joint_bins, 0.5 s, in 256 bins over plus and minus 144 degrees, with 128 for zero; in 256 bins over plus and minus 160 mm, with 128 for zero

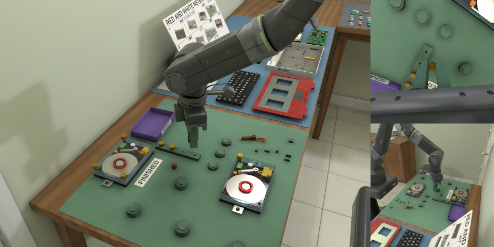R joints -4 42 81 0 56 -31, 591 -30 74, 0 0 -100, -58 82 0, 13. Torso joints 409. Base. Camera 320 574 616, 35 -73 -59, -91 -42 -2

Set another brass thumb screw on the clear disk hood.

123 121 141 128 122 83 1 128 128 128 128
